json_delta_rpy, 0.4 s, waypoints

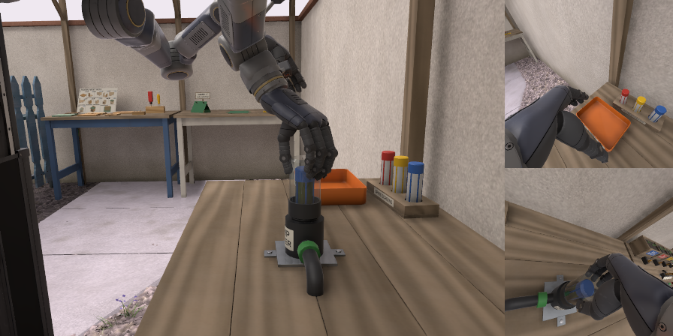R 456 -4 1009, 0 0 -100, 84 -55 0, 46, tips 15 17 124, 21 78 125, 4 77 126, -12 70 122, -28 73 109. L 468 318 1145, 43 -21 -88, -43 -90 1, 96, tips 15 12 123, 21 -106 124, 4 -106 125, -13 -107 122, -28 -104 102. Base. Camera 371 -661 1156, -1 98 -22, 100 0 -2

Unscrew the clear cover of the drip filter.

{"right": {"position": {"x": 1.4, "y": 0.1, "z": 0.7}, "rotation": {"roll": 0.3, "pitch": 0.1, "yaw": 51.2}, "grip": 0.33, "thumb": {"thumb_x": 1.7, "thumb_y": 27.5, "thumb_z": -6.9}, "index": {"index_x": -0.6, "index_y": -16.4, "index_z": -2.9}, "middle": {"middle_x": 0.1, "middle_y": -10.3, "middle_z": -2.6}, "ring": {"ring_x": 0.0, "ring_y": -0.1, "ring_z": 0.0}, "little": {"little_x": 0.1, "little_y": -0.2, "little_z": 0.0}}, "left": {"position": {"x": 1.1, "y": -0.6, "z": 0.7}, "rotation": {"roll": 0.0, "pitch": -0.1, "yaw": 0.0}}, "base": {"forward": -0.1, "left": 0.0, "turn_left": 0.0}}
